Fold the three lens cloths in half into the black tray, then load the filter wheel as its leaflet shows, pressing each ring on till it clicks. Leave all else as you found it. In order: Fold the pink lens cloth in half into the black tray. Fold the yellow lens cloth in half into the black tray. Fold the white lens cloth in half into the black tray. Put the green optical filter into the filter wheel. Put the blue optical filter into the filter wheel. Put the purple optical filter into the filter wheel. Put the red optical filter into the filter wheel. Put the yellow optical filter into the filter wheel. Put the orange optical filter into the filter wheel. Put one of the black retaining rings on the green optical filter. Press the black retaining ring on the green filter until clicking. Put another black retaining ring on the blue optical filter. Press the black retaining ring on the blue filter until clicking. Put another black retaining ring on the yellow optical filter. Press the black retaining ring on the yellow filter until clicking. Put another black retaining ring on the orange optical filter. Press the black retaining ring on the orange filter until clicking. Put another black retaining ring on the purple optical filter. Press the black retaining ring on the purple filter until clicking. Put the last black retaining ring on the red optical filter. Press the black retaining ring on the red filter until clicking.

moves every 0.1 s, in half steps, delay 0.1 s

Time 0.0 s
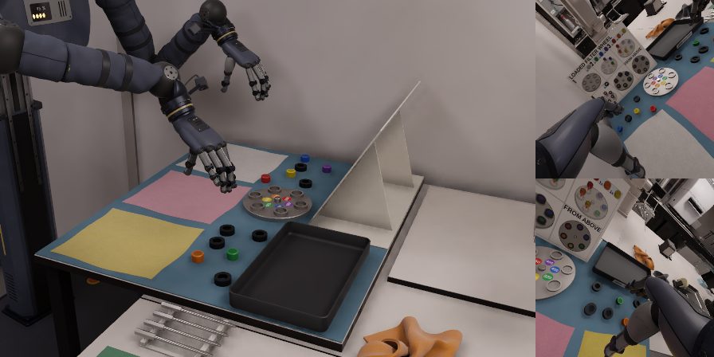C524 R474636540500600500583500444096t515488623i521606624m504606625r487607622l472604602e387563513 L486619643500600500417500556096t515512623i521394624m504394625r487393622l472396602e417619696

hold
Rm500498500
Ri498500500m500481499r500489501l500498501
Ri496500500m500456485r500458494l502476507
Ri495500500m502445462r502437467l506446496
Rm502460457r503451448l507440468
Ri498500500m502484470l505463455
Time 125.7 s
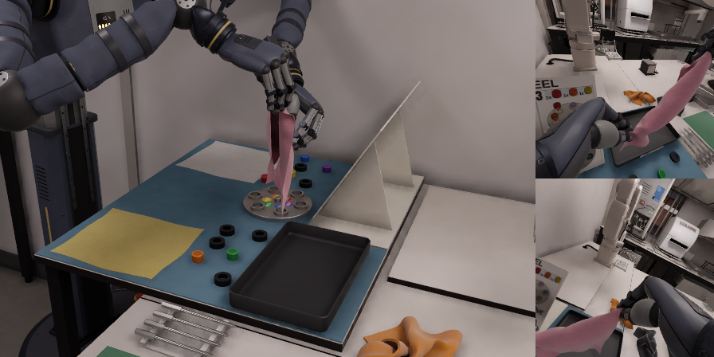C524 R509580501533594510587474458000t514544625i522553626m504550625r487547622l472549609e405574477 L517615542467572439412500547000t514459626i522447626m504453626r487453621l472451609e521553658

L505504510499502502500
hold
hold
hold
hold
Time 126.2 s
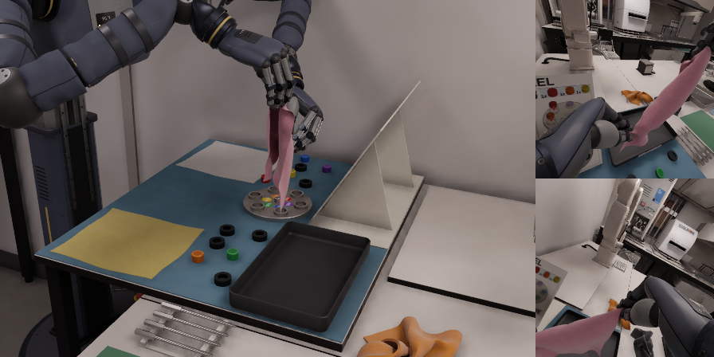C524 R509579501532594508587474458000t514544625i522553626m504550625r487547622l472549609e406574477 L516616542466571439412500548000t514459626i522447626m504453626r487453621l472451609e521553658

hold
R509500514
R511500518
R511500518
hold
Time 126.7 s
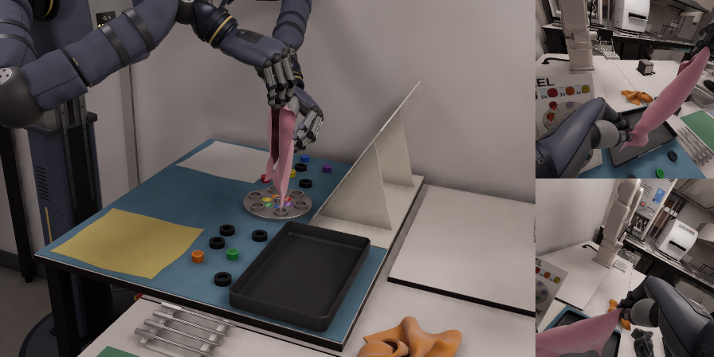C524 R509579502532594508587474458000t514544625i522553626m504550625r487547622l472549609e407574477 L516616542466571439412500548000t514459626i522447626m504453626r487453621l472451609e521553658

hold
hold
L509500511
hold
hold
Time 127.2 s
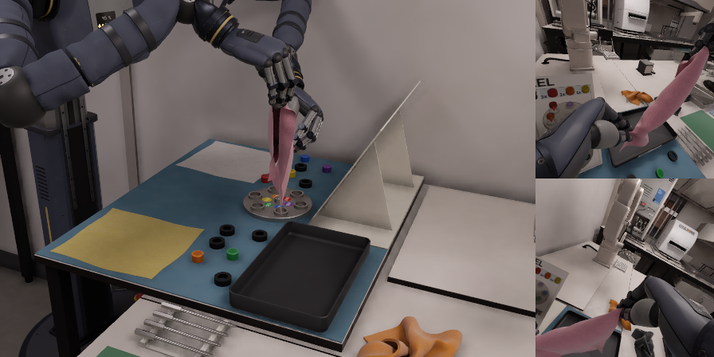C524 R510579502532594508587474458000t514544625i522553626m504550625r487547622l472549609e407574477 L516616542466571439412500548000t514459626i522447626m504453626r487453621l472451609e521553658

hold
hold
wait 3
L502506501t502486496i499510497m501502499r500499501l500498501
L494510489501498498500t501500499i500497500m500490501r499488502l497490502
L485514481t501516500i499483501m500477501r499476502l498478502
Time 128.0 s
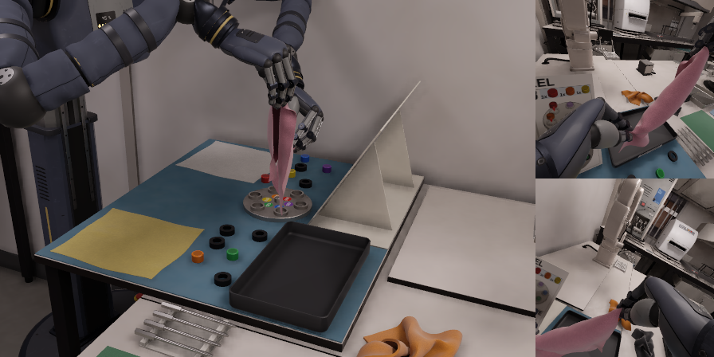C524 R510579503532594508587474458000t514544625i522553626m504550625r487547622l472549609e407574477 L516617541466571438412500548000t514459626i522448626m504452626r487452622l472450609e521554656

L481512473501500498500t501526499i500474500m500470500r500470499l500472500
L478512470503500497500t501524499i499477499r501478499l502479499e503506466
L477510472504500498500t500515499i500486498m500488499r501489498
L479512476t500506499m500496499l502494499
L485512481501500498500i500498499r500499500
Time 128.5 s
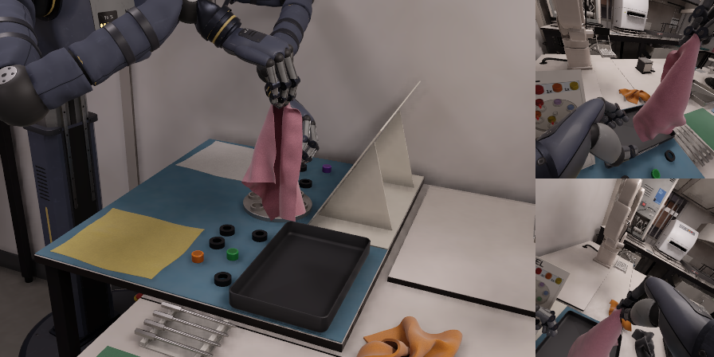C524 R510579503532594508587474458000t514544625i522553626m504550625r487547622l472549609e407574477 L511620534468573440412500548050t515485625i521421626m504421626r487420622l471420610e522556647

L492506488501500498500
L495500493
hold
hold
hold
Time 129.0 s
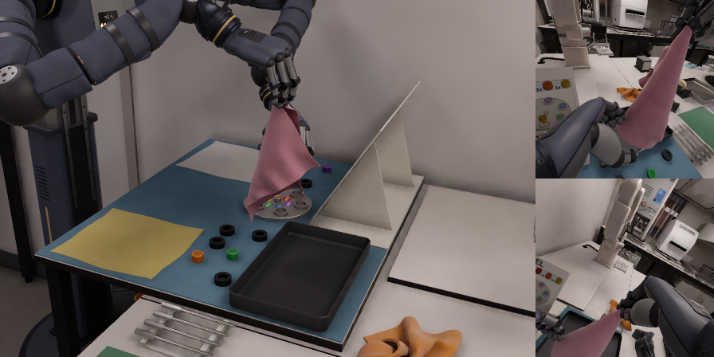C524 R510579503532594508587474458000t514544625i522553626m504550625r487547622l472549609e407574477 L509621532468574441412500548052t515487624i521420625m504420625r487419622l473417609e522557645

L502500501
hold
hold
hold
hold
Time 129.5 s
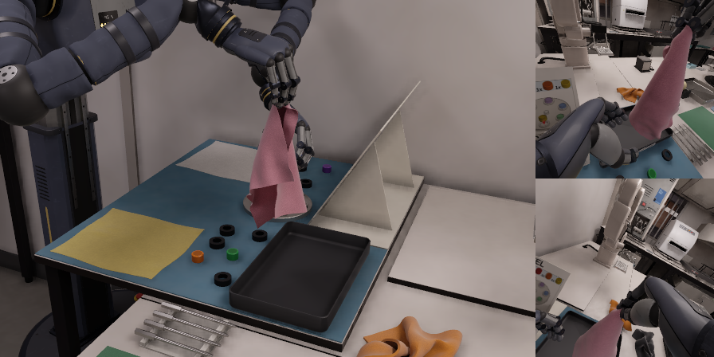C524 R510579503532594508587474458000t514544625i522553626m504550625r487547622l472549609e407574477 L509621532468574441412500548052t515487624i521420625m504420625r487419622l473417609e522557645

hold
hold
hold
hold
hold
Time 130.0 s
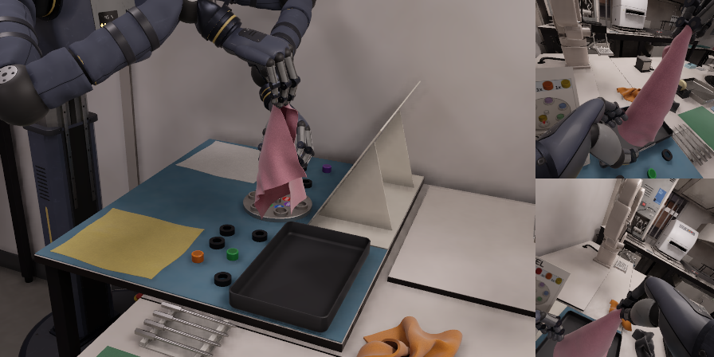C524 R511579503532594508587474458000t514544625i522553626m504550625r487547622l472549609e407574477 L509621532468574441412500548052t515487624i521420625m504420625r487419622l473417609e522557645

hold
hold
hold
hold
hold
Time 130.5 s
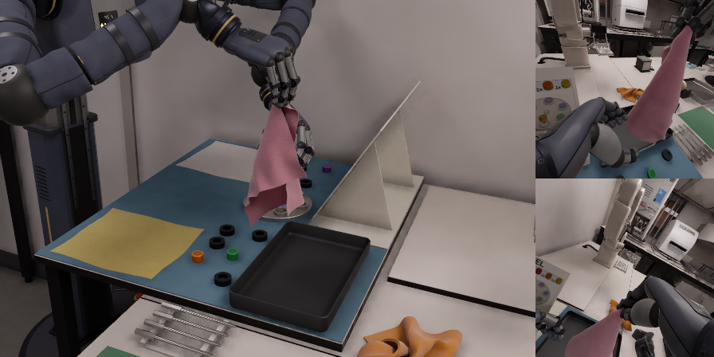C524 R511579503532594508587474458000t514544625i522553626m504550625r487547622l472549609e407574477 L509621532468574441412500548052t515487624i521420625m504420625r487419622l473417609e522557645

hold
hold
hold
hold
hold
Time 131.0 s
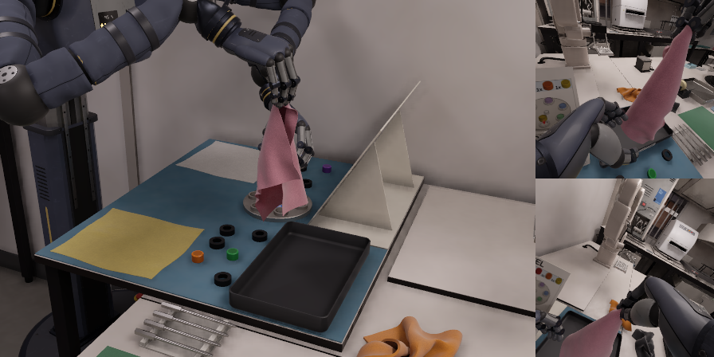C524 R511579503532594508587474458000t514544625i522553626m504550625r487547622l472549609e407574477 L509621532468574441412500548052t515487624i521420625m504420625r487419622l473417609e522557645

hold
hold
hold
hold
hold
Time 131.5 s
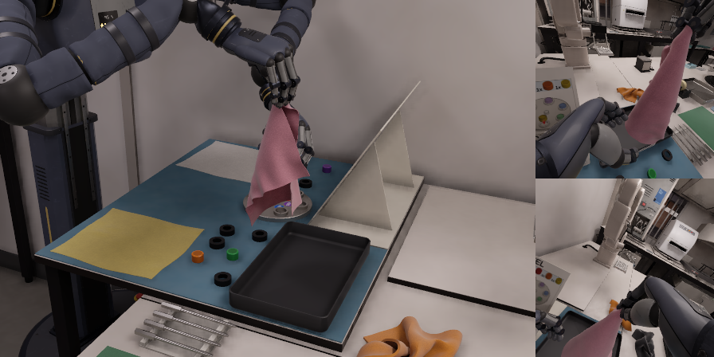C524 R511579503532594508587474458000t514544625i522553626m504550625r487547622l472549609e407574477 L509621532468574441412500548052t515487624i521420625m504420625r487419622l473417609e522557645

hold
hold
hold
hold
hold
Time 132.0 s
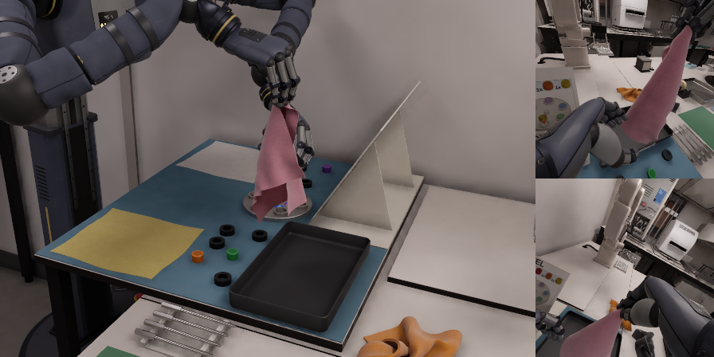C524 R511579503532594508587474458000t514544625i522553626m504550625r487547622l472549609e407574477 L509621532468574441412500548052t515487624i521420625m504420625r487419622l473417609e522557645

hold
hold
hold
hold
hold
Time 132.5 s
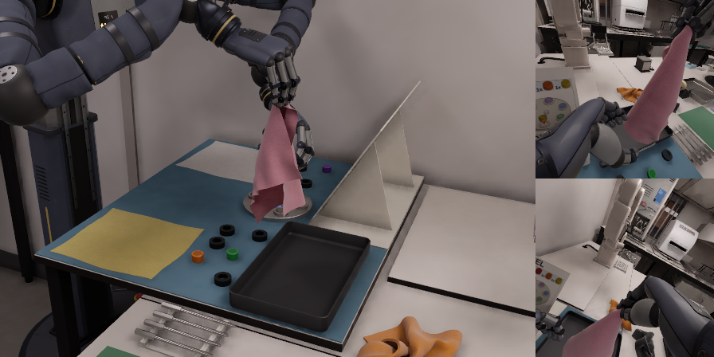C524 R511579503532594508587474458000t514544625i522553626m504550625r487547622l472549609e407574477 L509621532468574441412500548052t515487624i521420625m504420625r487419622l473417609e522557645

hold
hold
hold
hold
hold
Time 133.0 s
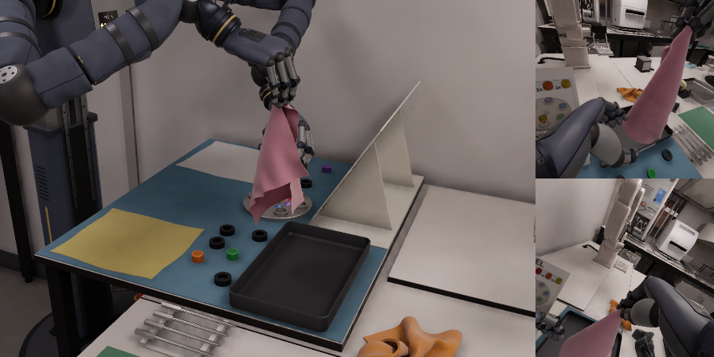C524 R511579503532594508587474458000t514544625i522553626m504550625r487547622l472549609e407574477 L509621532468574441412500548052t515487624i521420625m504420625r487419622l473417609e522557645

hold
hold
hold
hold
hold
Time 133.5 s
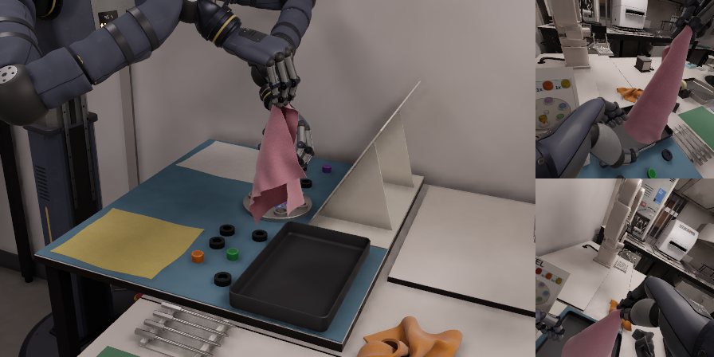C524 R511579503532594508587474458000t514544625i522553626m504550625r487547622l472549609e407574477 L509621532468574441412500548052t515487624i521420625m504420625r487419622l473417609e522557645

hold
hold
hold
hold
Le498514506
Le493538517
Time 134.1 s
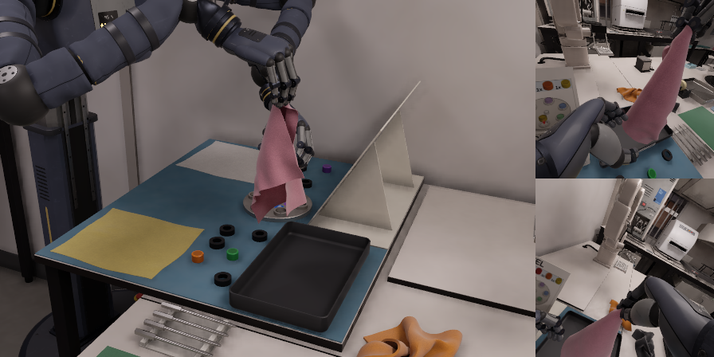C524 R511579503532594508587474458000t514544625i522553626m504550625r487547622l472549609e407574477 L509621532468574441412500548052t515487624i521420625m504420625r487419622l473417609e522558645

Re500494497 Le487556523
Le482564524
Le479564521
R500498500 Le476564519
Le473564516
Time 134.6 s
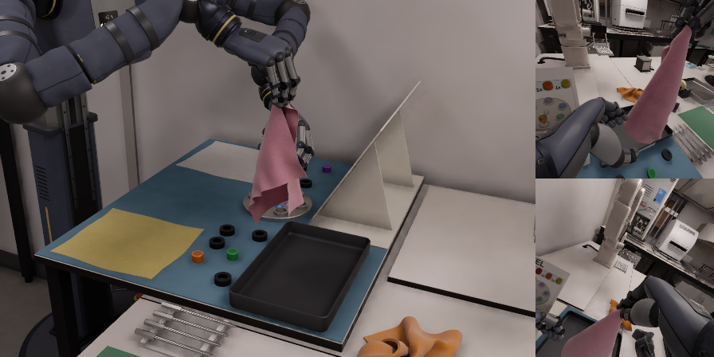C524 R511579503532594508587474458000t514544625i522553626m504550625r487547622l472549609e407573477 L509621532468574441412500548052t515487624i521420625m504420625r487419622l473417609e517574651

Le470564513
Le467566511
Le462566507
Le458566503
Le454566497
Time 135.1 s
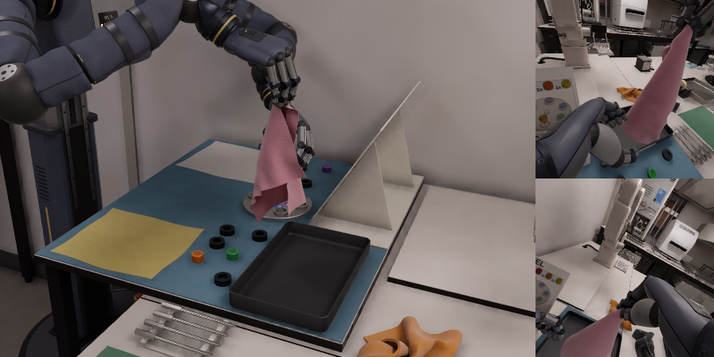C524 R511579503532594508587474458000t514544625i522553626m504550625r487547622l472549609e407573477 L509621532468574441412500548052t515487624i521420625m504420625r487419622l473417609e508591653

Le451566495
Le445564489
Le439564484
Le436562479
Le433560473
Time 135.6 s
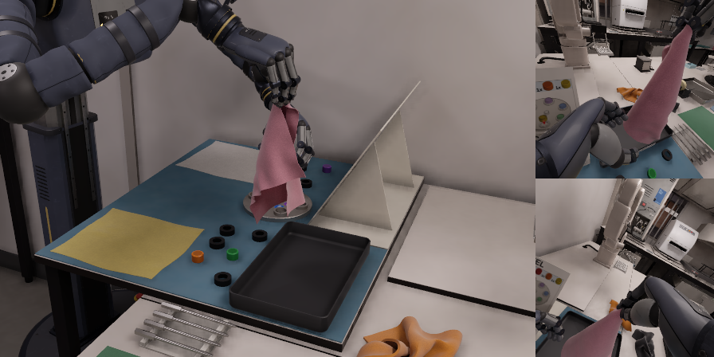C524 R511579503532594508587474458000t514544625i522553626m504550625r487547622l472549609e407573477 L509621532468574441412500548052t515487624i521420625m504420625r487419622l473417609e493608650

Le445544475
hold
L500500500
hold
hold
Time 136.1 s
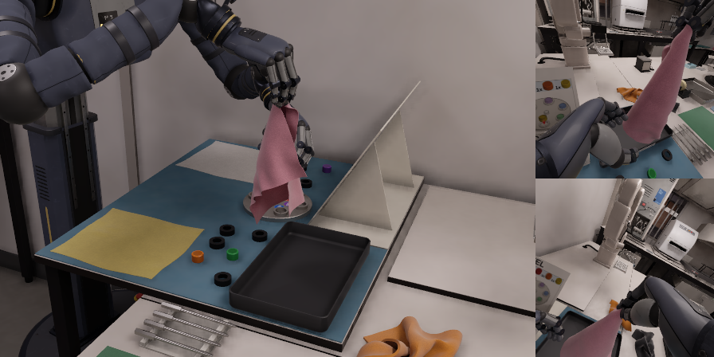C524 R511579503532594508587474458000t514544625i522553626m504550625r487547622l472549609e407573477 L509621532468574441412500548052t515487624i521420625m504420625r487419622l473417609e486614647

hold
hold
hold
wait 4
R496500499500498500500 L499500502
R493500499500494500500 L499502504499502502500
